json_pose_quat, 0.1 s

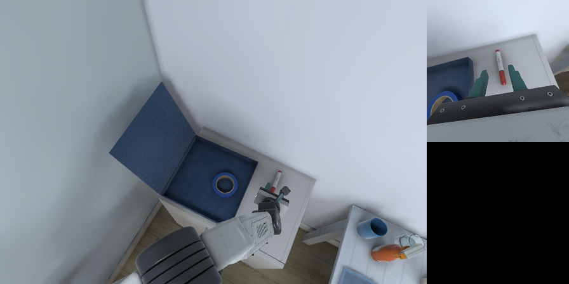R 380 -709 95, 45 -60 -66, -80 -60 0, 44. Camera 238 -365 1048, 40 -20 -89, -44 -90 1
{"arm": {"position": [0.380, -0.709, 0.095], "rotation": [0.185, 0.814, -0.409, 0.369], "gripper": 0.044}}

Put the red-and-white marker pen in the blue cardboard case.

{"arm": {"position": [0.378, -0.710, 0.088], "rotation": [0.186, 0.814, -0.405, 0.372]}}
